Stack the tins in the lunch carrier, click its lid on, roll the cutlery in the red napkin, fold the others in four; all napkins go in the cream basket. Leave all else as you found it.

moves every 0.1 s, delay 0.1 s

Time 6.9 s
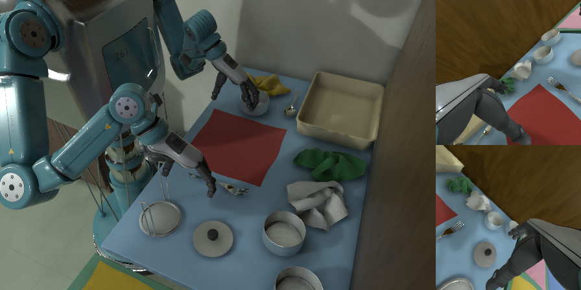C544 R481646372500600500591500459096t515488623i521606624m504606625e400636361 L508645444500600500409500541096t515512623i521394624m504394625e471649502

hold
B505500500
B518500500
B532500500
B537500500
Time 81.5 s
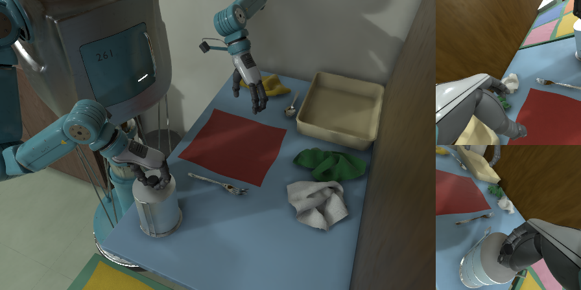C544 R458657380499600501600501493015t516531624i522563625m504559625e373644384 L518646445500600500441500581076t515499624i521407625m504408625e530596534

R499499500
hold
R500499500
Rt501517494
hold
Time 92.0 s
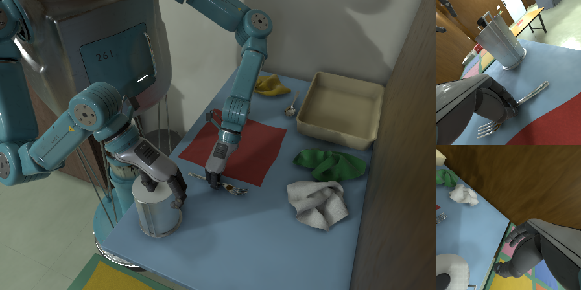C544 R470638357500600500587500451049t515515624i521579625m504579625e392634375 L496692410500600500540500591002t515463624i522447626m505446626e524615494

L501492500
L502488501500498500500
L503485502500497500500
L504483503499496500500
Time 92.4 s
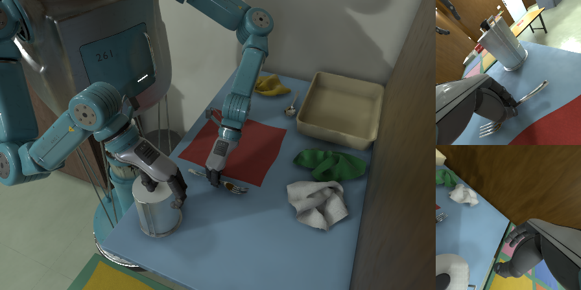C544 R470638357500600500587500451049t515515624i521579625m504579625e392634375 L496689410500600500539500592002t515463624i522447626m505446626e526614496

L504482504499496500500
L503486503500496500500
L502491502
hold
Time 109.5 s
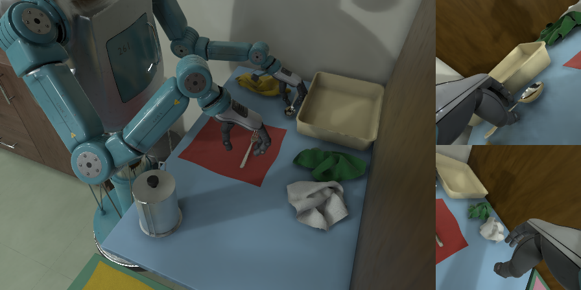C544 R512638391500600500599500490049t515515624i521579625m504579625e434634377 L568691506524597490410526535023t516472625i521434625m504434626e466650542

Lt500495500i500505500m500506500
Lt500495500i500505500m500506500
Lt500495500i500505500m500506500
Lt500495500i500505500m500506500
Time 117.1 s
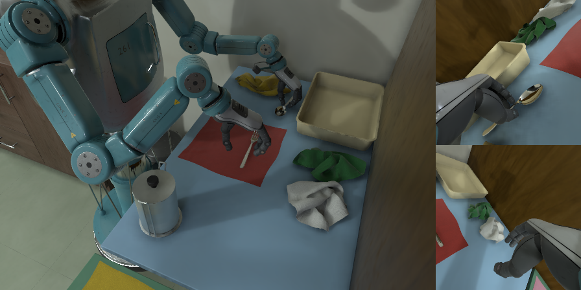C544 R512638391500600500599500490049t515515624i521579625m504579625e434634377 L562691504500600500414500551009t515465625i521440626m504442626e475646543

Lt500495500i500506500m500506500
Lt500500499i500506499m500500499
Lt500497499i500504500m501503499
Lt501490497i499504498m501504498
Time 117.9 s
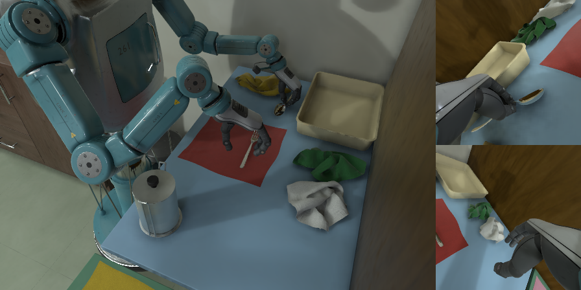C544 R512638391500600500599500490049t515515624i521579625m504579625e434634377 L562691504500600500414500551000t515456623i521447625m504450625e475646543

Lt502489496
L500498500i499509496
L500496499
L499494500t501491497i500507497
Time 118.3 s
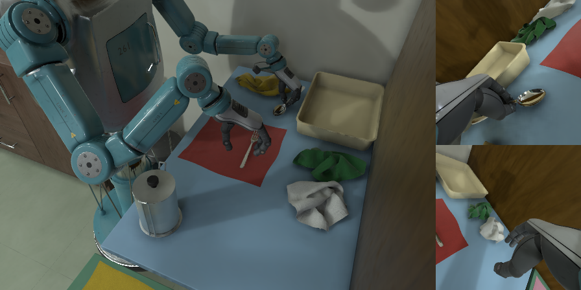C544 R512638391500600500599500490049t515515624i521579625m504579625e434634377 L562691504500600500414500551000t515455623i521447625m504450624e475646543

L498493499t501496499i500504499m500501500
L497491498t501497499i500503499
L495489496
L494488495
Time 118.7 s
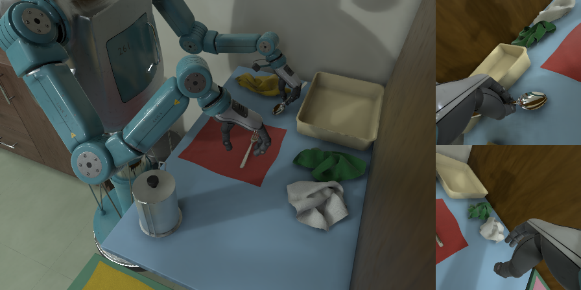C544 R512638391500600500599500490049t515515624i521579625m504579625e434634377 L561688503500600500414500551000t515456623i521447625m504450625e475646544

L493488494
L493488494
L495491496
L497494497
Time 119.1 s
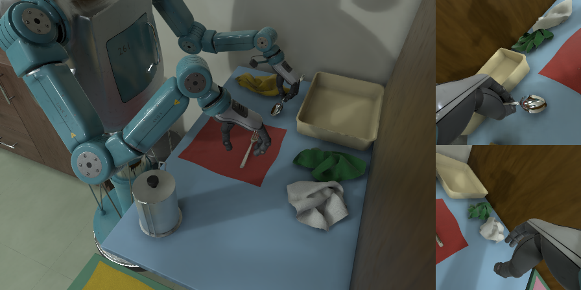C544 R512638391500600500599500490049t515515624i521579625m504579625e434634377 L558683501500600500414500551000t515457623i521447625m504450625e474647544

hold
hold
hold
L501501501
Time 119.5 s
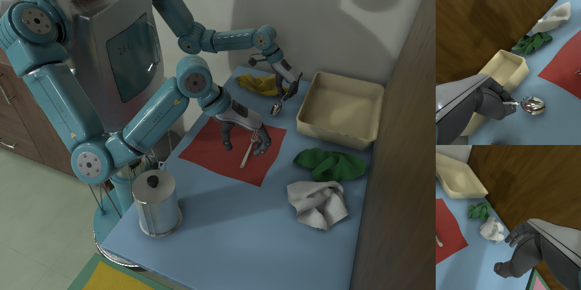C544 R512638391500600500599500490049t515515624i521579625m504579625e434634377 L557681500500600500414500551000t515457623i521447625m504450625e474647544

L503502501
L505503502
L507505503500501500500
L508506503
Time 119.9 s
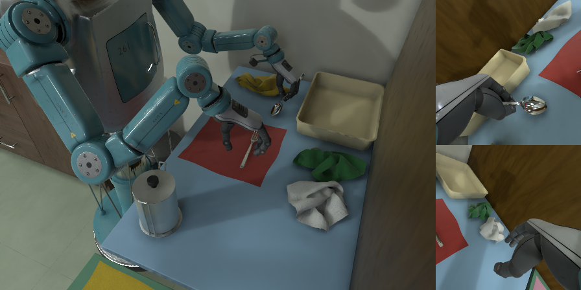C544 R512638391500600500599500490049t515515624i521579625m504579625e434634377 L559683501500600500414500551000t515457623i521447625m504450625e475646544

L509506503
L509507503
L509507504
L508506504
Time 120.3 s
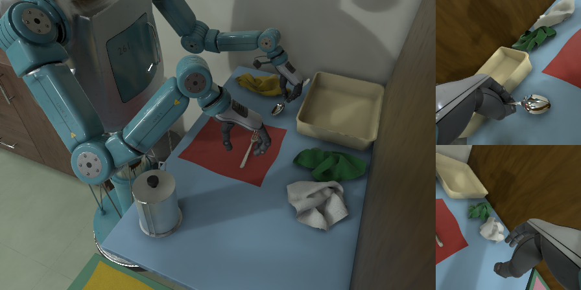C544 R512638391500600500599500490049t515515624i521579625m504579625e434634377 L562686502500600500414500552000t515457623i521447625m504450625e477645543

L507506503
L506507503t501495498
L505507503i500504498
L504506504m500502499
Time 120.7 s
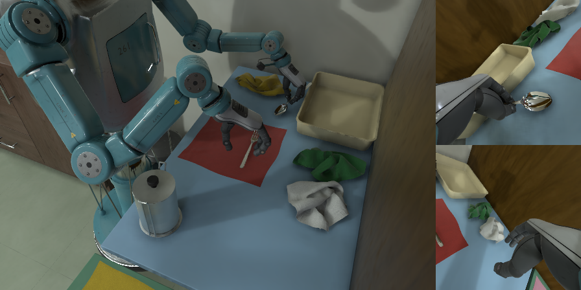C544 R512638391500600500599500490049t515515624i521579625m504579625e434634377 L565688503500600500414500552000t515457623i521447625m504450625e479644543

L503506504t501494498i499505498
L502506504
L502506503
L502505502
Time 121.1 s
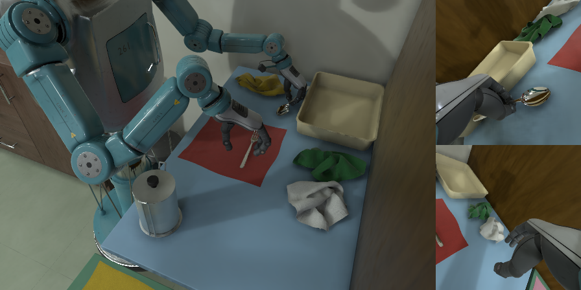C544 R512638391500600500599500490049t515515624i521579625m504579625e434634377 L566691505500600500414500552000t515456623i521447625m504450625e479644543

L501503501t501493498
Li500506498
hold
Lt502492497m501502499
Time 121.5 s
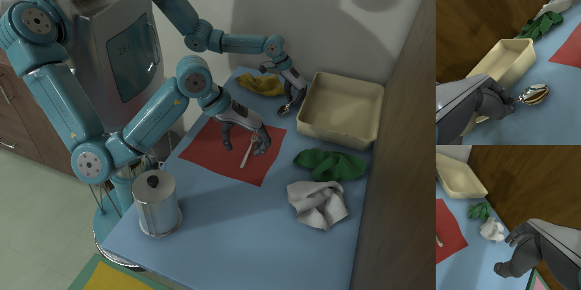C544 R512638391500600500599500490049t515515624i521579625m504579625e434634377 L567692506500600500414500552000t515456623i521447625m504450625e480644543

hold
hold
Lt501498499i500501499m500498500
Lt500509501i500492500m500489501
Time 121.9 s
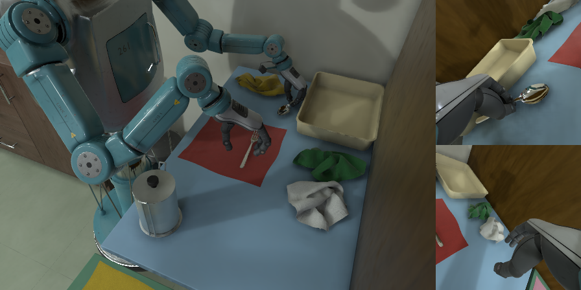C544 R512638391500600500599500490049t515515624i521579625m504579625e434634377 L567692506500600500414500552000t515456623i521447625m505450625e480644543

Lt500517501i500486500m500484500
Lt500517501
Lm500491500
Lm499494500
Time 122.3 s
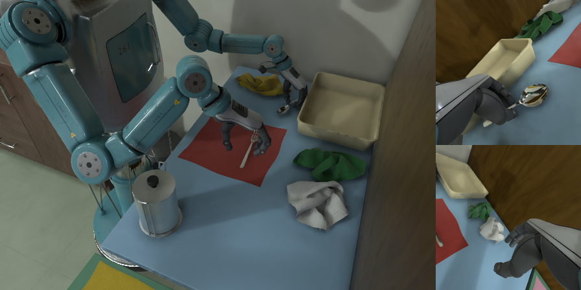C544 R512638391500600500599500490049t515515624i521579625m504579625e434634377 L567692506500600500414500552018t515469624i521436625m504437625e480644543

hold
hold
hold
hold
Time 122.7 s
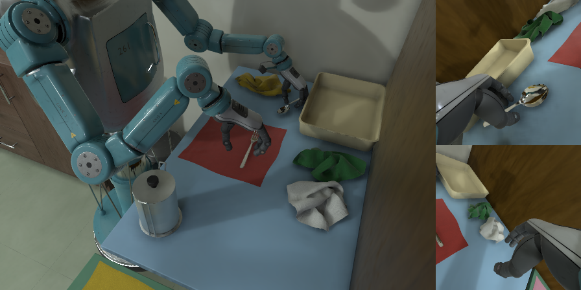C544 R512638391500600500599500490049t515515624i521579625m504579625e434634377 L567692506500600500414500552027t515474624i521433625m504431625e480644543

L499498500500501498500m501501500
L497495500499502497500m501502500
L495492500498502496500
L494489498497503495500t500502500i500497500m500498500
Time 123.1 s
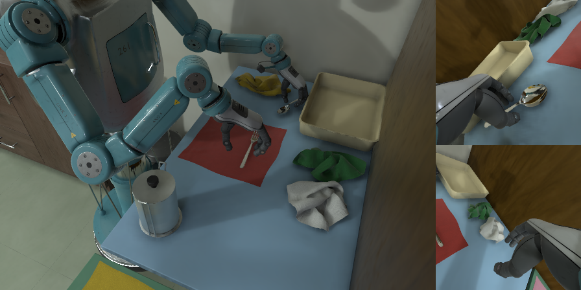C544 R512638391500600500599500490049t515515624i521579625m504579625e434634377 L566691506503600499415503553027t515474624i521433625m504432625e478644544

L492491496497504496500e488505504
L491494494497505496500t500503500i500496500m500497500
L491496491498506497500t500505500i500495500m500496500
L491497490498507497500t500503500i500497500m500497500
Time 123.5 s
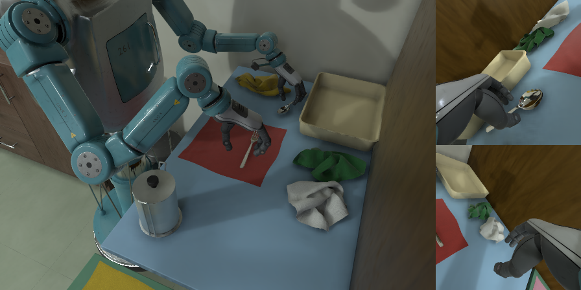C544 R512638391500600500599500490049t515515624i521579625m504579625e434634377 L563687503509599494420511559033t515477624i521429625m504429625e473646546

L492498490498507498500t500507500i500494500m500494500
L492498490498506498500t500503500i500498500m500498500
L492499490498506498500t500507500i500493500m500493500
L493501491498505498500t500502500i500498500m500498500
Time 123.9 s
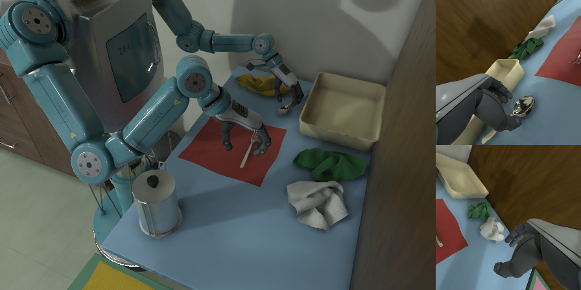C544 R512638391500600500599500490049t515515624i521579625m504579625e434634377 L559686498512599490426516566044t515482624i521424625m504424625e471647548

L495504494499503499500t500505500i500495500m500495500
L497506496t500502500i500498500m500498500
L498508497t500503500i500497500m500497500
L499508498
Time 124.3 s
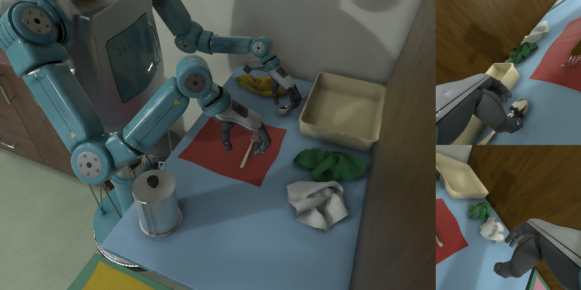C544 R512638391500600500599500490049t515515624i521579625m504579625e434634377 L558688496513599489428517568052t515486624i521420625m504420625e470648547

L500507499
L500507500
L500506500
L500504500
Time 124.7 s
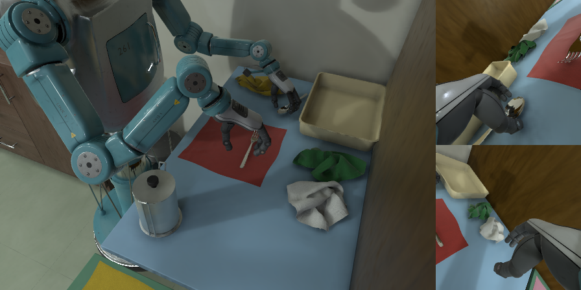C544 R512638391500600500599500490049t515515624i521579625m504579625e434634377 L558691496513599489428517568054t515487624i521419625m504419625e470648547

hold
Lt501500500
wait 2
Lt501495500i500505500m500505500
hold
Li500505500m500505500
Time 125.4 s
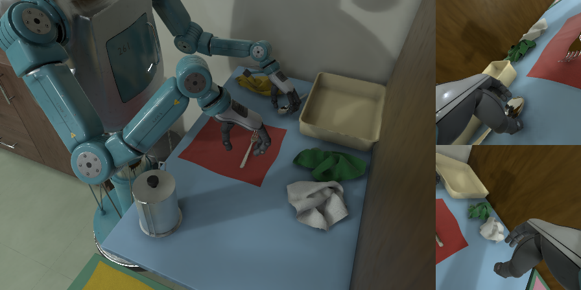C544 R512638391500600500599500490049t515515624i521579625m504579625e434634377 L558691496513599489428517568053t515487624i521419625m504419625e470648546

Lt500496500i500505500m500505500
Lt500496500i500505500m500505500
Lt500496500i500504500m500505500
Lt500496500i500504500m500505500
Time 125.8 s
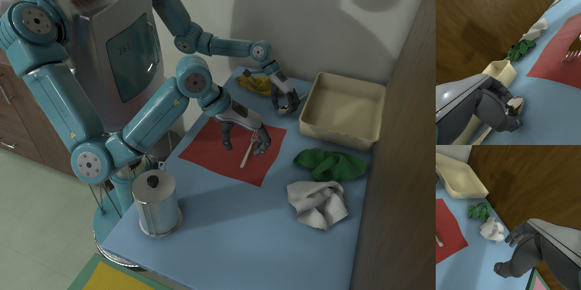C544 R512638391500600500599500490049t515515624i521579625m504579625e434634377 L558691496513599489428517568041t515483624i521426625m504426625e470648546

Lt500496500i500504500m500504500
Lt500496500i500504500m500505500
Lt500499500i500501500m499500500
Lt500493499i500503499m500501499
Lt501488498i499506499m500502499
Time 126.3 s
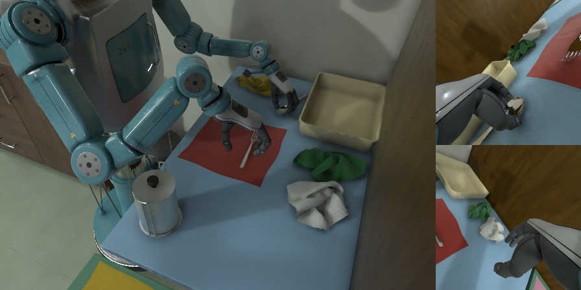C544 R512638391500600500599500490049t515515624i521579625m504579625e434634377 L558691496513599489428517568036t515481624i521430625m504430625e470648546

Lt501487497i499507498m500504498
Lt501487498i499508499m500505499
Li500508498m500505499
Lt500494499i500504499m500503500
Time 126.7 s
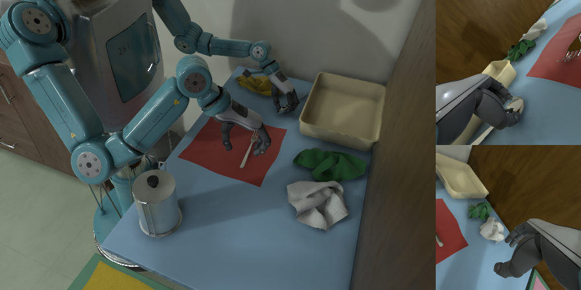C544 R512638391500600500599500490049t515515624i521579625m504579625e434634377 L558692496513599489428517568019t516470622i520436624m504434624e470648546

hold
hold
L500498500
L500497500
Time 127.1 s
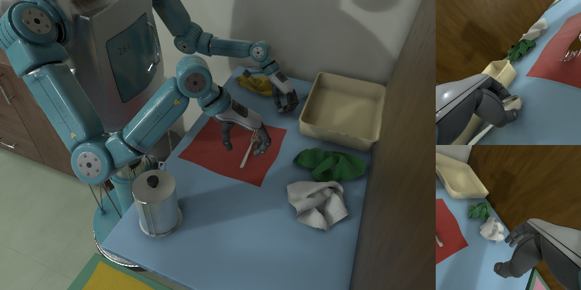C544 R512638391500600500599500490049t515515624i521579625m504579625e434634377 L558692496513599489428517568015t516467622i521438623m504436624e470648546

L500495500
L499493500
L498491499500499500500
L496490497501498501500t500496499i500504500m500503500
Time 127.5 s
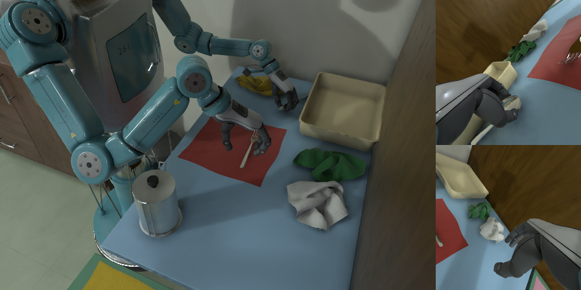C544 R512638391500600500599500490049t515515624i521579625m504579625e434634377 L557690496513599489428517568014t516466622i521438623m504436624e470648547

L494489495502496502500i500504500m500504500
L493488494502496503500t499505502i501495502m500499501
L494490495501497502500t499504503i501499502m500502501
Lt499503503i500500502m500503501
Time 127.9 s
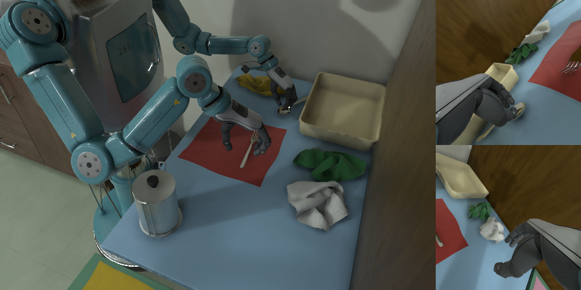C544 R512638391500600500599500490049t515515624i521579625m504579625e434634377 L555685494510599492424513564013t516466622i521439624m504438624e469649545

Lt500498501
L500500500t500496500i500506500m500504500
Lt500495500i500506500m500505500
Lt500496500i500507499m500505500
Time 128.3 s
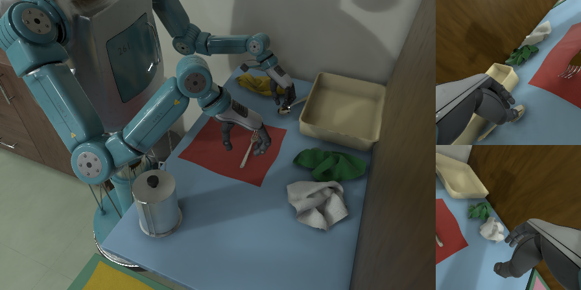C544 R512638391500600500599500490049t515515624i521579625m504579625e434634377 L554684494510599492424513564008t515465624i521442626m504443625e468649545

Lt500496500i500506499m500505500
Lt500502500i500496500m500496500
L502501500501501501500i500494500
L503502501502502502500m500494500
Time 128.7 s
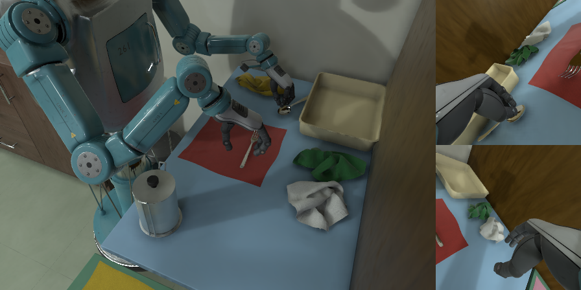C544 R512638391500600500599500490049t515515624i521579625m504579625e434634377 L554684494510599492424513564000t515462624i521447625m504447625e468649545

L504503501503503504500t500507500i500491500m500492500
L504504500504503505500t500504500i500496500m500496500
L505504500504503504500t500508500i500492500m500492500
L505503501503503504500t500503500i500497500m500498500
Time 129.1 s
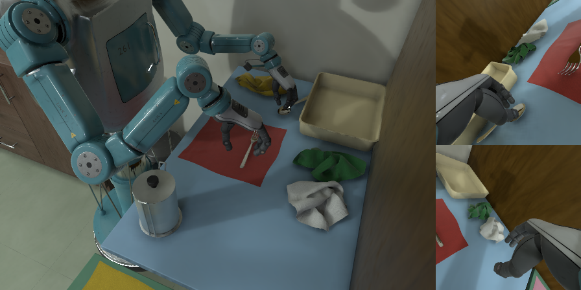C544 R512638391500600500599500490049t515515624i521579625m504579625e434634377 L555685494505600496426506567016t515468624i521438625m504438625e473647545

L503502501503502503500t500507500i500493500m500493500
L502501500502502502500t500511500i500489500m500489500
Lt500515500i500486500m500486500
hold
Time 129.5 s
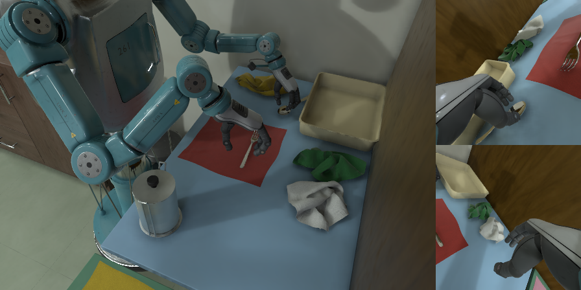C544 R512638391500600500599500490049t515515624i521579625m504579625e434634377 L557686494500600500428500570030t515475624i521430625m504430625e477645544

hold
hold
hold
L500501502t500494500i500504500m500505500
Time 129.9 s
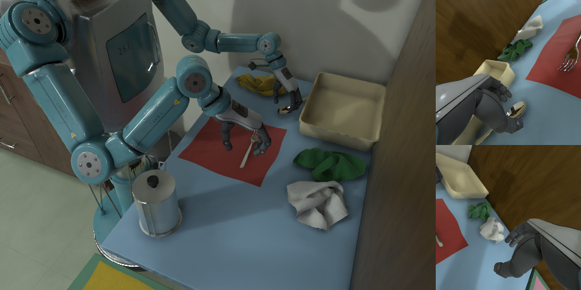C544 R512638391500600500599500490049t515515624i521579625m504579625e434634377 L557686494500600500429500570052t515487624i521420625m504420625e477645544

L500502503500501500500t500491500i500508500m500508500
L500502504500502500500t500487500i500512500m500512500
L499503505500503500500t500496500i500505500m500505500
L499503505500503500500t500497500i500505500m500505500
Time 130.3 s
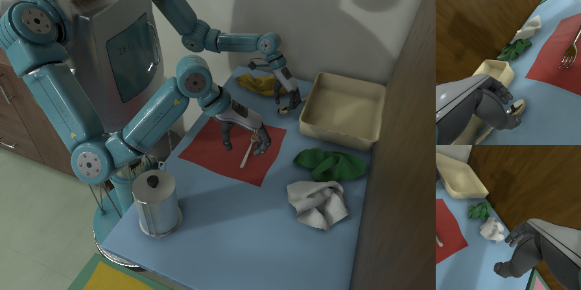C544 R512638391500600500599500490049t515515624i521579625m504579625e434634377 L557687496500600500430500571033t515477624i521429625m504429625e477645544

L499502504t500497500i500505500m500505500
Li500505500
Lt500496500i500505500m500505500
Lt500495500i500505500m500505500
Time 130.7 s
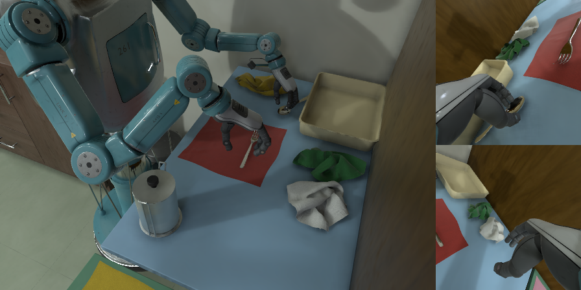C544 R512638391500600500599500490049t515515624i521579625m504579625e434634377 L556688497500600500432500573025t515474624i521434625m504435625e477645546

Lt500495500i500505500m500505500
Lt500495500i500505500m500505500
Lt500495500i500505500m500505500
Lt500495500i500505500m500504500
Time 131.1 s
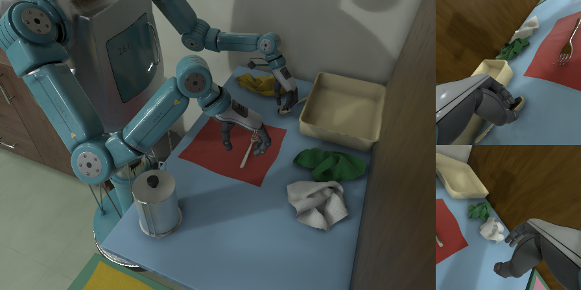C544 R512638391500600500599500490049t515515624i521579625m504579625e434634377 L556688497500600500432500573014t515469624i521440625m504441625e477645546

Lt500495500
Lt500498500
Lt500494498i500504498m500502499
Lt500499500i500501500m500501500
Lt500499500i500499500
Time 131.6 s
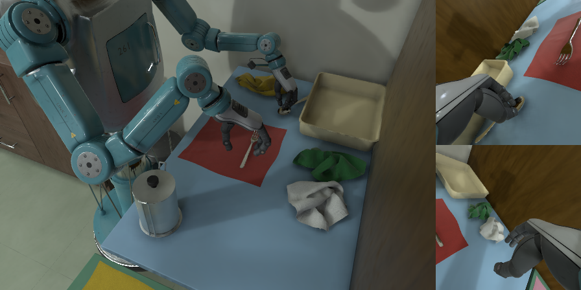C544 R512638391500600500599500490049t515515624i521579625m504579625e434634377 L556688497500600500432500573002t515462624i521446625m504444625e477645546

hold
Lm500499500
hold
L500502500500501501500
L500504500
L500504500
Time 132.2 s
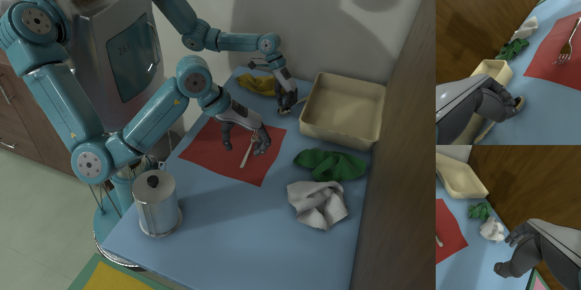C544 R512638391500600500599500490049t515515624i521579625m504579625e434634377 L556688497499600500432500573004t515463624i521444625m504444625e477645546

L500504500
L500505500
L500505500
L500504500501501500500
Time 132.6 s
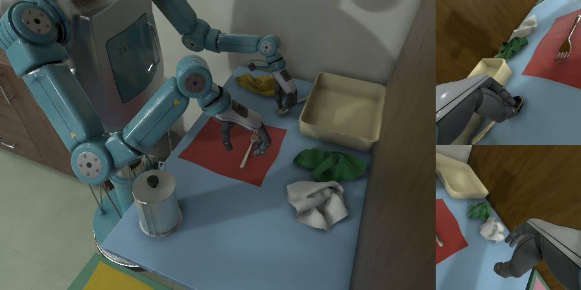C544 R512638391500600500599500490049t515515624i521579625m504579625e434634377 L556690497499600500432500573004t515463624i521444625m504444625e477645545

L500504500
L500500500500500500500
hold
hold
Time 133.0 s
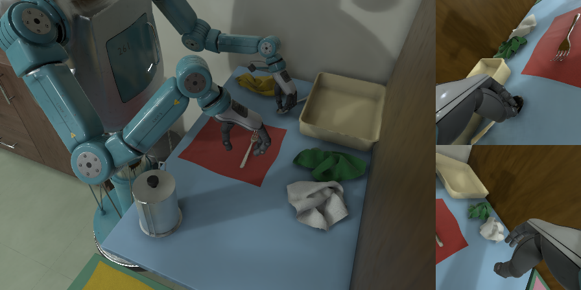C544 R512638391500600500599500490049t515515624i521579625m504579625e434634377 L556691497499600500433499574003t515462624i521444625m504444625e477645545

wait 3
L498500501
L495500501
L492500501
L490500501
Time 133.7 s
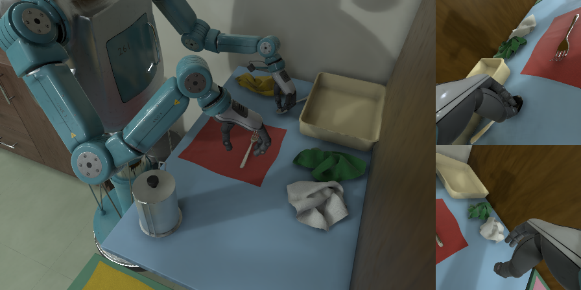C544 R512638391500600500599500490049t515515624i521579625m504579625e434634377 L555691497499600500433499574003t515462624i521444625m504444625e476645546

L490500501
L490500502
L489500502500499499500
L489500501
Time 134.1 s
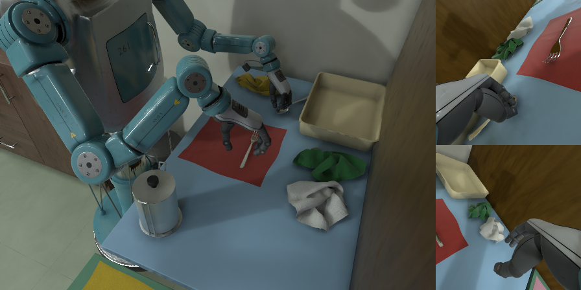C544 R512638391500600500599500490049t515515624i521579625m504579625e434634377 L551690498500600500432500574003t515462624i521444625m504444625e472647548

L490500500500500500500
L491500501
L494498501
L497497501
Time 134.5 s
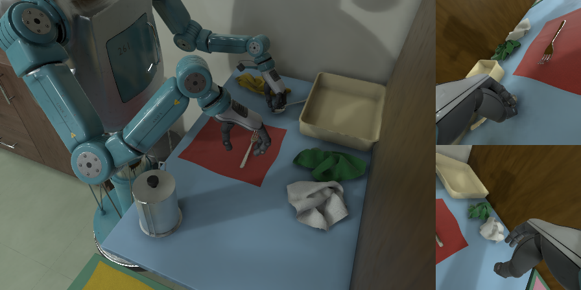C544 R512638391500600500599500490049t515515624i521579625m504579625e434634377 L547690498500600500432500573003t515462624i521444625m504444625e468647550

L499496500
L500496500
L500496500
L501495500t500502500i500498500m500498500
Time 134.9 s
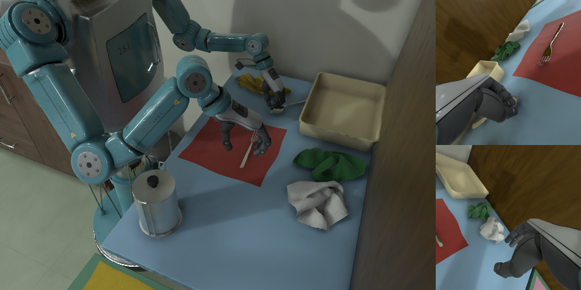C544 R512638391500600500599500490049t515515624i521579625m504579625e434634377 L546689498500600500432500573003t515462624i521444625m504444625e469647550

L502494501
L504493503t500503500i500497500m500497500
L505493504t500504500i500497500m500497500
L506493504i500497500m500497500
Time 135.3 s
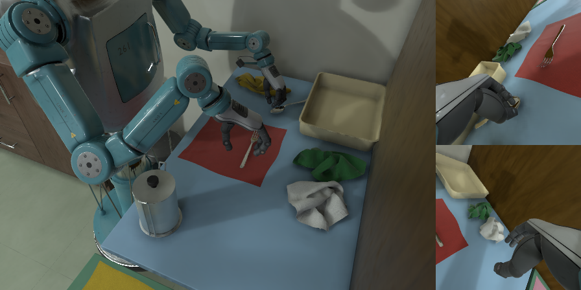C544 R512638391500600500599500490049t515515624i521579625m504579625e434634377 L547686499500600500432500573008t515464624i521442625m504441625e470646551

L505494503t500504500i500497500m500497500
L504495502t500502500
hold
hold
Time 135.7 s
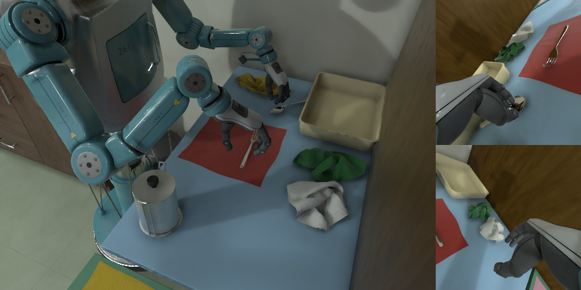C544 R512638391500600500599500490049t515515624i521579625m504579625e434634377 L549684500500600500432500573015t515468624i521439625m504438625e472646551

L500500500
hold
Lt500501500i500499500
L503500501497502499500
L507501502494503497500t500502500i500499500m500499500
L512502504491505495500
